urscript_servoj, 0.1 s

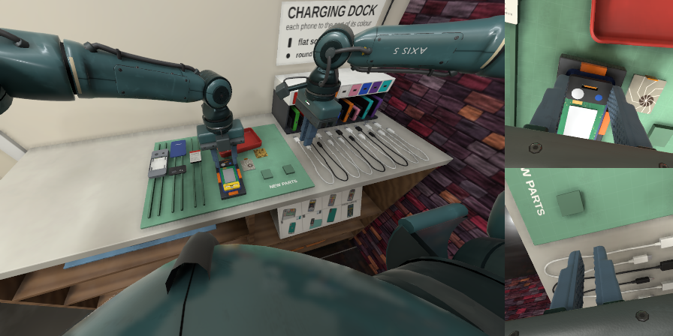R joints 124 55 -118 110 -73 84 -41, 425 -259 108, 1 0 -100, 100 1 1, 12. L joints 111 2 -118 80 118 -69 68, 466 -36 40, 0 -1 -100, 1 -100 1, 41. Torso joints 247. Base. Head -15 47. Camera 106 -21 393, 65 -18 -74, -26 -97 0
servoj([2.1555, 0.9654, -2.0564, 1.9231, -1.2717, 1.4668, -0.7154]) # right
rq_move(227) # right
servoj([1.9452, 0.0341, -2.0573, 1.4007, 2.0562, -1.1958, 1.1910]) # left
rq_move(161) # left
set_torso([0.247])
set_base([0.000, 0.000, 0.0000])
set_head([-0.2627, 0.8280])

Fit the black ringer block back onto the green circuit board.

servoj([1.9450, 0.0353, -2.0565, 1.4020, 2.0556, -1.1951, 1.1913]) # left
rq_move(135) # left
